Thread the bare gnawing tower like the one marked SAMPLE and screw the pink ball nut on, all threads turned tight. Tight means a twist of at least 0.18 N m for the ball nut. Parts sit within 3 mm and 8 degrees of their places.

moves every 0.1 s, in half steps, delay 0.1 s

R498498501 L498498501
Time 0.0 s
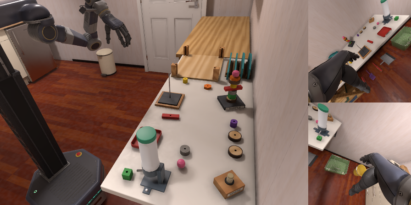C536 R383589316500600500583500444096t515488623i521606624m504606625r487607622l472604602e297583333 L446588498500600500417500556096t515512623i521394624m504394625r487393622l472396602e397599549

Rm500498500
Ri498500500m500481499r500489501l500498501
Ri496500500m500456485r500458494l502476507
Ri495500500m502445462r502437467l506446496
Rm502459456r503449447l507439468
Ri498500500m502482469r502477457l505461455
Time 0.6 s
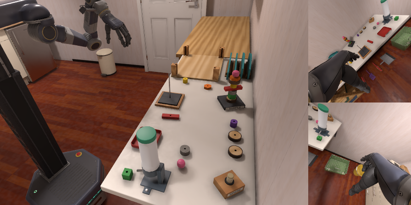C536 R383589316500600500583500444073t515488623i516605624m505548591r489543591l477550598e297583332 L446588498500600500417500556096t515512623i521394624m504394625r487393622l472396602e397599549

Rl501489465
Rm500499494r500500496l500500486
Rm500500495r500500498l500502495
Rr500500498l500501497 Lm500502500
Rr500500498 Li498500500m500519499r500511501l500502501
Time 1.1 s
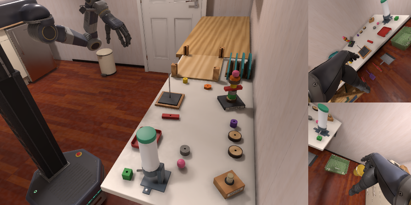C536 R383589316500600500583500444072t515488623i515605624m506543575r490540570l478539562e297583332 L446588498500600500417500556096t515512623i521394624m504394625r487393622l472396602e397599549

Rr500500498l501500498 Li496500500m500544485r500542494l502524507
Rr500500498 Li495500500m501555462r502563467l506554496
Lm502541456r503551448l507561468
Li498500500m502518469l505539455
Rr500501499 Lm501504487l501511465
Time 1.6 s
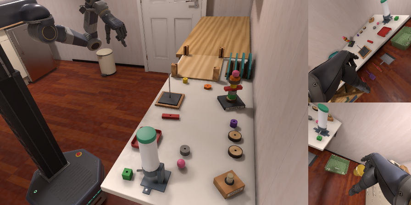C536 R383589316500600500583500444072t515488623i515605624m506543574r490539567l479539560e297583332 L446588498500600500417500556072t515512623i516396624m505455585r490460581l478459587e397599549

L497500500m500501494l500499484
Lm500500495r500499495l500499494
Lm500500497 B502502499
B507509497
B514518493
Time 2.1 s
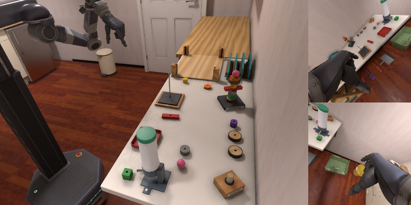C536 R383589316500600500583500444072t515488623i515605624m506543574r490540566l479539559e298583333 L446588498500600500417500556072t515512623i515394624m506456575r490460567l478461560e398599549

R505500503 B521527489
B527534486
B533540484
B537545483
B539548481
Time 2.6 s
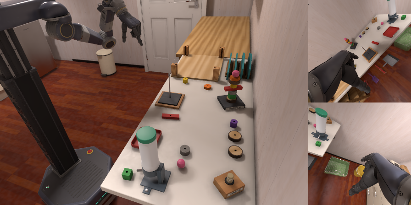C536 R398589320500600500580500440072t515488623i515605624m506543574r490540566l479539559e311583339 L470588498500600500420500560072t515512623i515394624m506456575r490460566l478461560e420599551

B541550480
B542551479
B541550480
B538547481
B534543483
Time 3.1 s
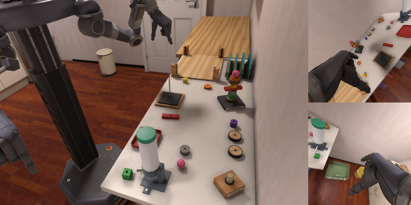C536 R423589324500600500575500434072t515488623i515605624m506543574r490540566l479539559e340583351 L510588495499600500425499566072t515512623i515394624m506456575r490460566l478461560e468599553

L493496501 B530538485
B525531488
B519523491
B512515494
hold
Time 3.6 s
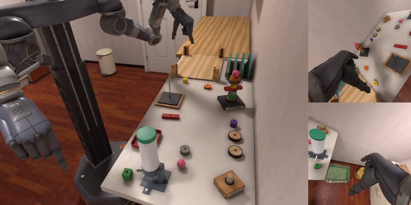C536 R437589325500600500572500430072t515488623i515605624m506543574r490540566l479539559e354583356 L531588493499600500428499569072t515512623i515394624m506456575r490460566l478461560e491599552

hold
hold
hold
hold
hold
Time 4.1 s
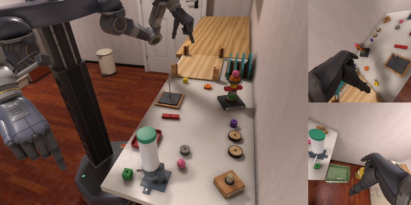C536 R435589325500600500572500430072t515488623i515605624m506543574r490540566l479539559e354583356 L529588493500600500428500569072t515512623i515394624m506456575r490460566l478461560e491599552

hold
hold
hold
hold
hold
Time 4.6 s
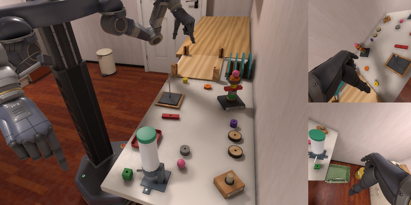C536 R436589325500600500572500430072t515488623i515605624m506543574r490540566l479539559e355583356 L530588493500600500428500569072t515512623i515394624m506456575r490460566l478461560e491599552

hold
L499504506498496501500
L498508510496492501500e483502511
L496512514494488502500e471502524
L494516518493486504500e463502528
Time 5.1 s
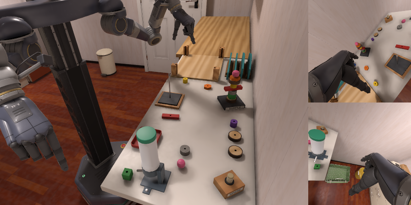C536 R436589325500600500572500430072t515488623i515605624m506543574r490540566l479539559e355583356 L530589494499600498425500567072t515512623i515394624m506456575r490460566l478461560e489599553

L494520524490482503500e452506530
L492522525488478505500e442508533
L491526526485476504500e433508532
L486528527482474507500e423508530
L483528527478470508500e415510526
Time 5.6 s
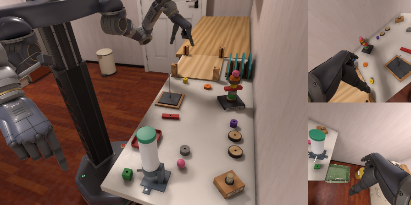C536 R436589325500600500572500430072t515488623i515605624m506543574r490540566l479539559e355583356 L528597500495599485412503548072t515512623i515394624m506456575r490460566l478461560e471601563

L482528525477468506500e409510522
L480528522474468506500e406510516
L477524519471468506500e401512507
L477520516468468506500e402510498
L477516514467468507500e404508491
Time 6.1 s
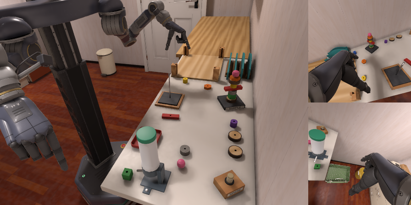C536 R436589325500600500572500430072t515488623i515605624m506543574r490540566l479539559e355583356 L523603505498591458402506518072t515512623i515394624m506456575r490460566l478461560e444604566

L479512512465468505500e408508483
L481504508466468503500e413508477
L482500507467468501500e420508473
L485496507467472501500e429508471
L488494507469476500500e437506469
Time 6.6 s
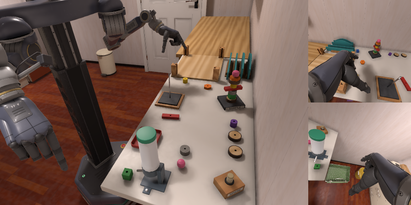C536 R436589325500600500572500430072t515488623i515605624m506543574r490540566l479539559e355583356 L519604505511575435401505489072t515512623i515394624m506456575r490460566l478461560e425606561

L491492505473478499500e447504468
L493490504476480499500e457504471
L494490505480484498500e467504476
L495492507486488499500e475504482
L497494505492492499500e485502489
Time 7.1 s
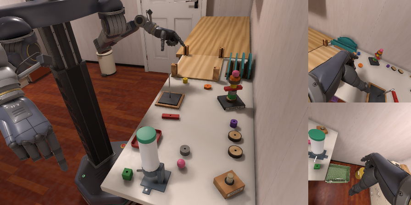C536 R436589325500600500572500430072t515488623i515605624m506543574r490540566l479539559e355583356 L517601506525559423405501470072t515512623i515394624m506456575r490460566l478461560e411608553

hold
L498500501497500500500
hold
L500500503500500500500
hold
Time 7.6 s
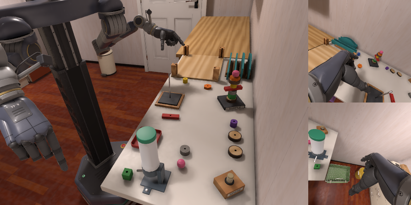C536 R436589325500600500572500430072t515488623i515605624m506543574r490540566l479539559e355583356 L517601506527556422405500468072t515512623i515394624m506456575r490460566l478461560e409608551

L505504496502498499500
L516512484502494493500e518534477
L531522469502490490500e532560463
L550532453504486486500e542566457
L553534448507486484500
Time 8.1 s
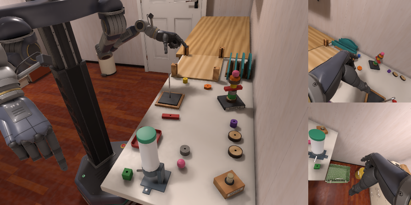C536 R436589325500600500572500430072t515488623i515605624m506543574r490540566l479539559e355583356 L523604501534556424407506463072t515512623i515394624m506456575r490460566l478461560e413615547

L542526457507488486500
L525516474505490491500
L511506491
hold
hold
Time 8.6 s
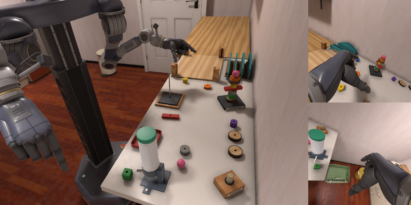C536 R436589325500600500572500430072t515488623i515605624m506543574r490540566l479539559e355583356 L532609493545555430412516456072t515512623i515394624m506456575r490460566l478461560e420626537

hold
hold
hold
L498500504
hold
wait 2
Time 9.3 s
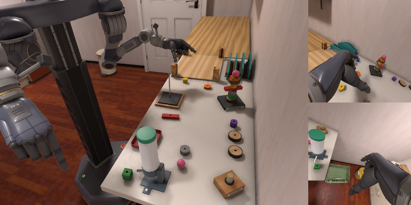C536 R436589325500600500572500430072t515488623i515605624m506543574r490540566l479539559e355583356 L532609493545555430412516456072t515512623i515394624m506456575r490460566l478461560e420626537

Le502506490
Le505522462
Le508534438
Le512534430
Le515528430
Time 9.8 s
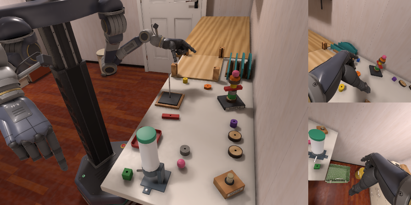C536 R436589325500600500572500430072t515488623i515605624m506543574r490540566l479539559e355583356 L532610493545555430412516456072t515512623i515394624m506456575r490460566l478461560e421630530

Le517524436
Le518520443
Le517516449
Le516512453
Le513508463
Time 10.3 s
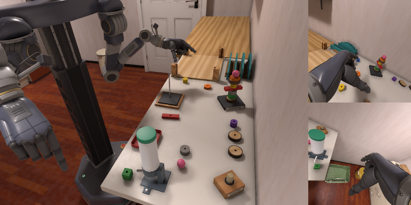C536 R436589325500600500572500430072t515488623i515605624m506543574r490540566l479539559e355583356 L532609493545555430412516456072t515512623i515394624m506456575r490460566l478461560e425636513

hold
hold
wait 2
L500500500
L503498495497502500500
L508496485494504499500
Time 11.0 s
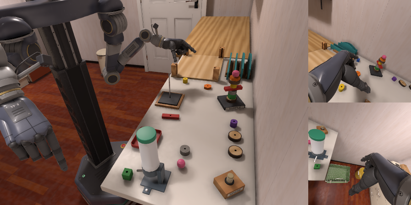C536 R436589325500600500572500430072t515488623i515605624m506543574r490540566l479539559e355583356 L532609493545555430411516456072t515512623i515394624m506456575r490460566l478461560e427637509

L512494477492504499500e521506485
L516492469490506498500e525506479
L520486462489508496500e530508480
L524482454486510496500e539508481
L528476446486512496500e543508480
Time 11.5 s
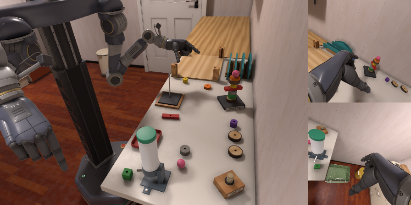C536 R436589325500600500572500430072t515488623i515605624m506543574r490540566l479539559e355583356 L536607483541548422409514460072t515512623i515394624m506456575r490460566l478461560e435639504

L528470440486514493500e550506479
L527464433489518491500e554504481
L528458427492518491500e563502481
L527452423494518490500e568498485
L526448421495520488500e572496489
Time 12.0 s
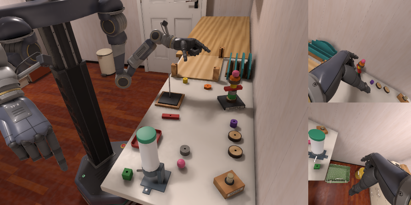C536 R436589325500600500572500430072t515488623i515605624m506543574r490540566l479539559e355583356 L543598466532538413405516472072t515512623i515394624m506456575r490460566l478461560e447640500

L521446420500520487500e576490494
L517444421504520486500e580486499
L513448422510518484500e581480503
L510454424514518483500e581476510
L507462427518516485500e581470516
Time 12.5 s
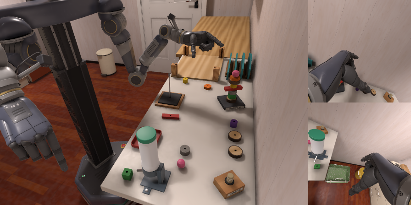C536 R436589325500600500572500430072t515488623i515605624m506543574r490540566l479539559e355583356 L549583441519538410405530492072t515512623i515394624m506456575r490460566l478461560e473635499

L506472432523514484500e578464521
L506482438526512484500e574460527
L509494448530508483500e571456532
L512506459533506483500e565452534
L516516469534504485500e558450538
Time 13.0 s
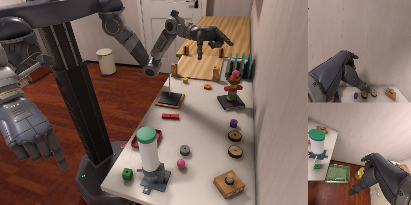C536 R436589325500600500572500430072t515488623i515605624m506543574r490540566l479539559e355583356 L551579426516555418410542510072t515512623i515394624m506456575r490460566l478461560e489627505

L519526479533500486500e550448539
L522532489534498487500e545450538
L526534499534496487500e541450536
L528536508532494489500e534452534
L528536515529494491500e527454532
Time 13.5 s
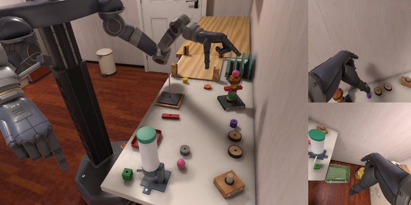C536 R436589325500600500572500430072t515488623i515605624m506543574r490540566l479539559e355583356 L557587421525576440416548525072t515512623i515394624m506456575r490460566l478461560e503613516

L528532521526494491500e520458530
L526528522522494492500e516464526
L522524520519496495500e514470520
L515520518515496496500e510476515
L513514515510496497500e506482510
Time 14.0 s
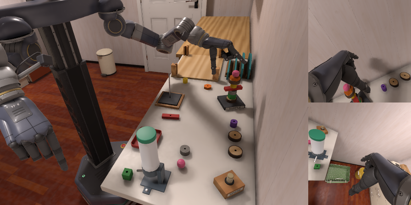C536 R436589325500600500572500430072t515488623i515605624m506543574r490540566l479539559e355583356 L566596427533585460418547532072t515512623i515394624m506456575r490460566l478461560e508602523

L506506510506498498500
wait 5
L498498501
hold
hold
L499512490501504504500t500493502i500507502
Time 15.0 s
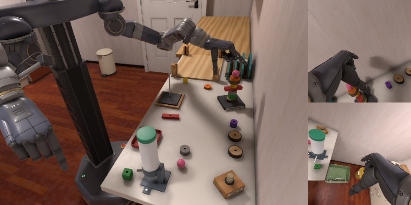C536 R436589325500600500572500430072t515488623i515605624m506543574r490540566l479539559e355583356 L567598429535587465418547533072t515512623i515394624m506456575r490460566l478461560e509600525

L502530477502506512500t500488501i500511501
L505550459501510517500t500489501i500511501
L506564448501512523500t500489500i500511500
L508572444502514527500t500496501i500505501m500500499l500500499e515492459
L508574444502514527500t500482500i500519500m500500497r500500497l501500498e517488455
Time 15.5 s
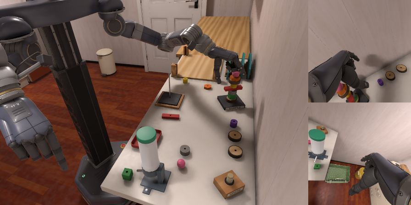C536 R436589325500600500572500430072t515488623i515605624m506543574r490540566l479539559e355583356 L568611419519591464415533541050t515498625i516410625m506456575r490460566l478461560e511600517

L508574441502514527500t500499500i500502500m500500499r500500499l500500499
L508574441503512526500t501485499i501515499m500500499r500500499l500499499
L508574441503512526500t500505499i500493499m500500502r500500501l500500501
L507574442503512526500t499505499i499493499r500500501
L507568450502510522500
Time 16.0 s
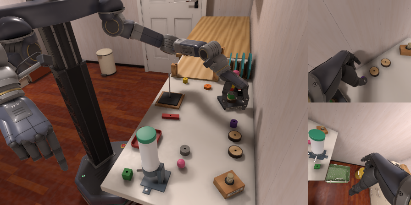C536 R436589325500600500572500430072t515488623i515605624m506543574r490540566l479539559e355583356 L570632403490594467415509552036t516488625i516419626m506456574r490460565l479461559e514598499

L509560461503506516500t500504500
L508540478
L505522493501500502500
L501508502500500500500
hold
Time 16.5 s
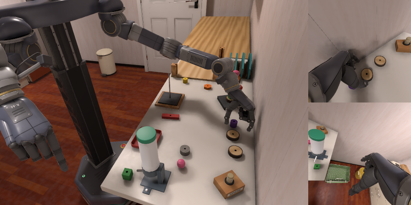C536 R436589325500600500572500430072t515488623i515605624m506543574r490540566l479539559e354583356 L572644395479593469417499556046t515495625i515412625m506456574r490460566l479461560e513597489

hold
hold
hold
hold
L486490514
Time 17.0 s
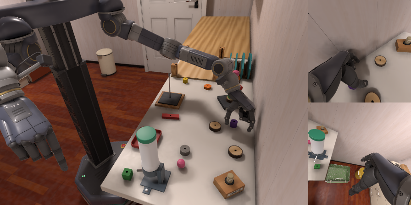C536 R436589325500600500572500430072t515488623i515605624m506543574r490540566l479539559e354583356 L572644395479593469417500556046t515495625i515412625m506456574r490460566l479461560e513597489

L470480530e503508547
L451480551e499518574
L436486564
L438500563
L449510551
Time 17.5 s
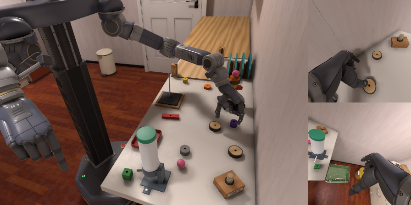C536 R436589325500600500572500430072t515488623i515605624m506543574r490540566l479539559e354583356 L562641404480593469417500556046t515495625i515412625m506456574r490460566l479461560e512602504

L472516529
L492516509
L500510500
hold
hold
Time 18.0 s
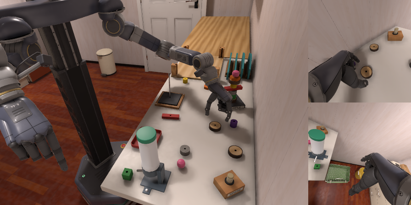C536 R436589325500600500572500430072t515488623i515605624m506543574r490540566l479539559e355583356 L556644411479593469417500556046t515495625i515412625m506456574r490460566l479461560e508608511

hold
hold
L496514495t500496500i501506501
L492530491
L491534489t500496500i500506500e497508490
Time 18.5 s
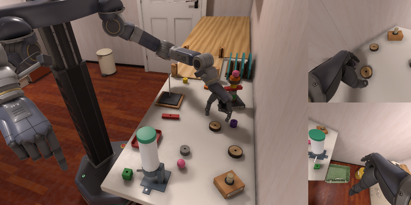C536 R436589325500600500572500430072t515488623i515605624m506543574r490540566l479539559e355583356 L555645410479593469417500556044t515494625i515413625m506456574r490460566l479461560e507608511

L491528492t500496500i500504500e498504491
L493520495i500504500
L495514497t500497500i500505500
L497506500t500497500i500505500
L498502501t500496500i500505500
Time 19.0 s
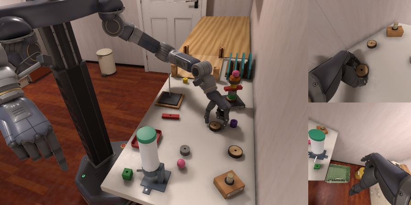C536 R436589325500600500572500430072t515488623i515605624m506543574r490540566l479539559e355583356 L554652408479593469417500556034t515488625i515422626m506456574r490460566l479461560e506610509

L498502501t500496500i500505500
Lt500501500i500506500
L498496501t500496499i500505499m500500499
L498490501t501489499i501509498m500500497r500500497l500499498
L498478501t501483498i501512497l501500497
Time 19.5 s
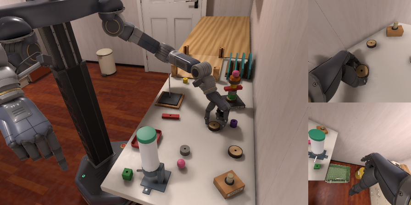C536 R436589325500600500572500430072t515488623i515605624m506543574r490540566l479539559e355583356 L554653408479593469417500556030t515487624i515427626m506456574r490460566l479461560e506610509

L498468501i501513497m500500497r500500497l501499497
L498476501t501484498i502515497m500500497r500500497l501499497
Li502515497m500500497r500500497
Lm500500497r500500497l500500498
Lm500500497r500500497l500500498
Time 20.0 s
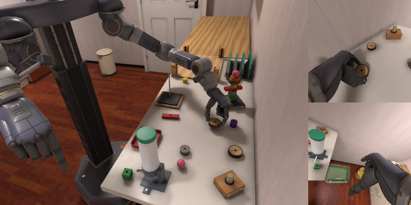C536 R436589325500600500572500430072t515488623i515605624m506543574r490540566l479539559e355583356 L554648408479593469417500556028t515485624i516427625m506456569r490460561l479460555e507609509

R500502503t500504501i500496501 L498496504
R508514509503496497500t500512501i500489501 L490480513500506500500m500500497r500499497l500499498
R517532517506490495500i500488501 L481460524500514500500
R527554527509484492500t500513500i500487500 L473436536500522500500e508480535
R537572532509480489500t500512500i500487500 L465420545500528500500m500499498r499499499l500499499e511474541
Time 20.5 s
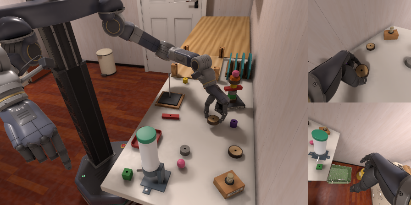C536 R438593326502600503574501433056t515498624i516595625m506543574r490540566l479539559e355586357 L552644410478593470420500560028t515485624i516427625m506456565r491459557l479459552e507608512

R541580533512478490500t500514500i500487500 L460412552500530500500e511470541
R541582536515478490500t500506500i500495500 L457410552500532500500
R541582536515478490500t501518499i501484499m500500498r500500498l500500498 L459408550500532500500r500498499l500500499
R542582535514476491500t500503500i500497500m500500501r500500499l500499500e515548524 L459412550501532502500
R544582534514476491500t500499500m500500501l500500501e519542523 L454426554501534502500
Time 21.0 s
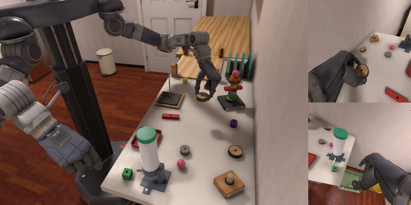C536 R449614336509598516586501449032t515514624i516578625m506543574r490540566l479539559e358603363 L541621423471593477439501579029t515485624i516427625m506455563r490458556l478458551e509601523

R542582535515478490500t499496500r500500501l500500501e524540522 L452444558500538503500
R542582535516478492500i499502500 L451470559500538503500
R540578532513480494500 L449488561500538500500
R532560526512484495500 L448498562500540500500e483506527
R521542519509488498500 L448498562501540502500e483504527
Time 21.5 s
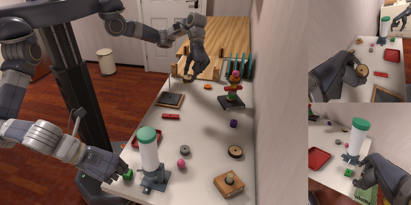C536 R461637346510594532595500469030t515516624i515578625m506543574r490540566l479539560e365613369 L528609439465593488468500595029t515485624i516427625m506455563r490457556l478458551e507598531

R509520511503494497500 L448500562501540502500e485506523
R501506504 L449500558500538503500e485508520
L459498547500530503500
R497498500500500500500 L471498534500522500500
L486500517
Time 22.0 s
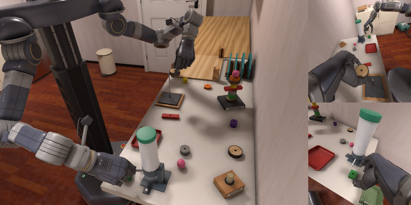C536 R464643348510593536597500475030t515516624i515578625m506543574r490540566l479539560e367614370 L515609456463593501504500600029t515485624i516427625m506455563r490457556l478458551e502601538

L494500505
L497498500501500502500
hold
R498498501 L498498501
hold
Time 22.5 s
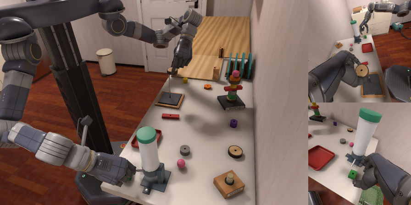C536 R464643348509593536597500475030t515516624i515578625m506543574r490540566l479539560e367614370 L513609457462593503507500600029t515485624i516427625m506455563r490457556l478458551e502601538

R498496501
hold
hold
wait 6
L492502509
L484504518
